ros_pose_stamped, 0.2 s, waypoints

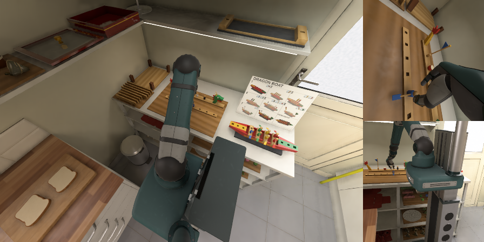R 202 -592 910, -30 -5 -95, 61 -78 -15, 18, tips 15 24 124, 15 70 125, 7 44 74. Base. Head -65 55. Camera -30 107 1671, 24 -52 -82, -91 -42 0
pose: {position: {x: 0.2018, y: -0.5916, z: 0.9097}, orientation: {x: -0.931, y: -0.330, z: 0.151, w: 0.027}}
gripper: {position: 0.0178}
thumb: {thumb_x: 0.0149, thumb_y: 0.0239, thumb_z: 0.1244}
index: {index_x: 0.0154, index_y: 0.0697, index_z: 0.1252}
middle: {middle_x: 0.0066, middle_y: 0.0436, middle_z: 0.0739}
base: {forward: 0.0000, left: 0.0000, turn_left: 0.000}
head: {pan: -1.134, tilt: 0.961}

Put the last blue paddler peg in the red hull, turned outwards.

pose: {position: {x: 0.1967, y: -0.5928, z: 0.8900}, orientation: {x: -0.931, y: -0.331, z: 0.150, w: 0.027}}
gripper: {position: 0.0179}
thumb: {thumb_x: 0.0153, thumb_y: 0.0239, thumb_z: 0.1245}
index: {index_x: 0.0153, index_y: 0.0700, index_z: 0.1252}
middle: {middle_x: 0.0066, middle_y: 0.0439, middle_z: 0.0733}
base: {forward: 0.0006, left: 0.0000, turn_left: 0.001}
